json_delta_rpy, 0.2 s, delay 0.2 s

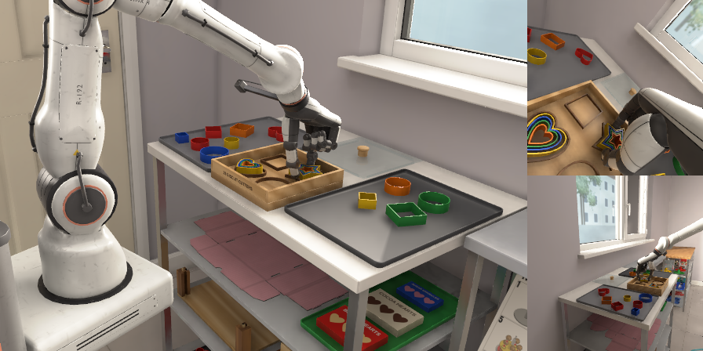R 587 -122 898, 2 -2 -100, 100 6 2, 28, tips 21 32 177, 21 99 178, 9 63 95, -14 59 85, -31 57 77. Base. Camera -435 -804 1391, 72 57 -39, 63 -78 3

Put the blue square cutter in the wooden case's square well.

{"arm": {"position": {"x": 0.1, "y": -0.2, "z": 12.3}, "grip": 0.24, "index": {"index_x": 0.0, "index_y": 1.8, "index_z": 0.0}, "middle": {"middle_x": 0.9, "middle_y": -0.2, "middle_z": 5.0}, "ring": {"ring_x": 0.1, "ring_y": -2.2, "ring_z": 3.3}, "little": {"little_x": 0.0, "little_y": -1.2, "little_z": 5.4}}}
